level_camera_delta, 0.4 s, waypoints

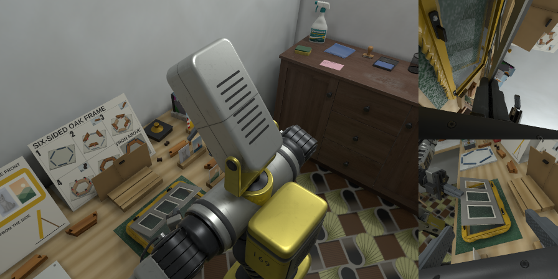R -58 827 874, -63 47 -62, -70 0 71, 110. L -142 927 644, -20 34 92, -31 -91 27, 3. Base. Camera 1014, -2 67 74, 100 3 0

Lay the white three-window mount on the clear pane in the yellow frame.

R500500500 L501503499500500501497 B500500500
